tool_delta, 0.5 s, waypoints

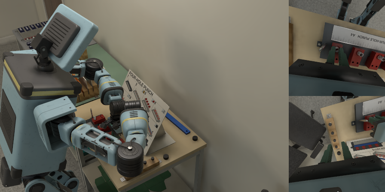R -87 1097 1101, 0 100 0, -52 0 85, 30. L -207 1210 1231, -18 98 -11, -52 0 85, 13. Base. Camera 1280, -2 60 80, 100 4 0

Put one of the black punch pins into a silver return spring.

R501498502 L501500497499500500510 B500500500
